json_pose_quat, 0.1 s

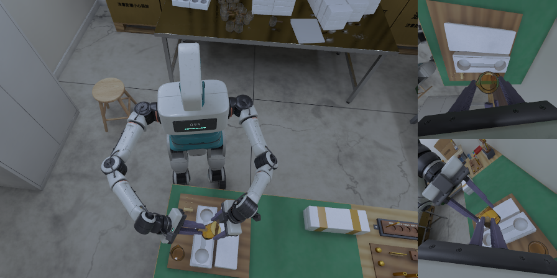R 596 -12 262, 2 74 -67, 65 -52 -55, 16. L 593 52 232, 6 -42 -91, 100 2 5, 67. Base. Camera 816 -1 1359, -51 5 -86, 9 100 0
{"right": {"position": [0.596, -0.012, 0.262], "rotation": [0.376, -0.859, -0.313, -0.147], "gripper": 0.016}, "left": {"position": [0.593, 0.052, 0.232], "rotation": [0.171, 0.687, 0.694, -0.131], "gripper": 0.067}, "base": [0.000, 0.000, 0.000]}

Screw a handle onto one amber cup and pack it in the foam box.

{"right": {"position": [0.595, -0.012, 0.263], "rotation": [0.399, -0.907, -0.118, -0.061], "gripper": 0.009}, "left": {"rotation": [0.173, 0.689, 0.692, -0.130], "gripper": 0.048}}
